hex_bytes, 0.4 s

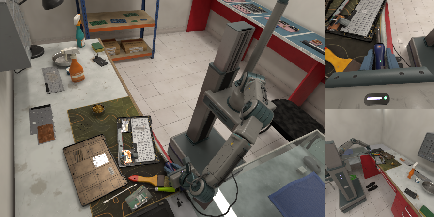R 133 836 462, -42 59 69, 86 0 52, 30. Base. Camera 1615, 8 71 70, 99 -12 0

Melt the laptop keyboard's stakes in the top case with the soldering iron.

7A5811788800800800B90800800800
